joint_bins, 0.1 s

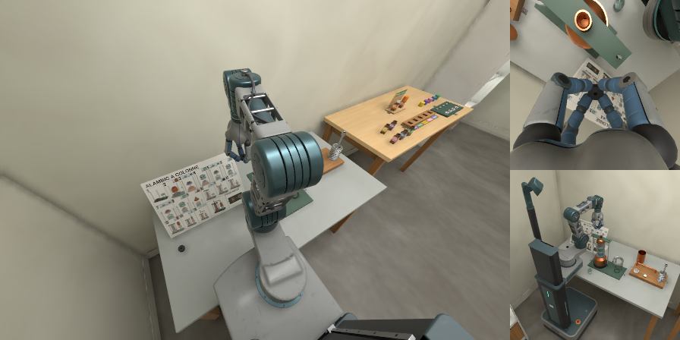R joints 11 0 -24 117 1 87 -98, 436 -79 391, 0 0 -100, 9 100 0, 21, tips 0 -19 156, 20 0 156, 0 21 156, -19 0 156. Torso joints 587. Base. Camera 12 123 837, 57 -34 -75, -51 -86 0

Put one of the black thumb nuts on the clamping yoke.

128 128 129 128 128 128 128 10 128 128 128 128 128 128 128 128 128 128 128 128 128 112 128 128
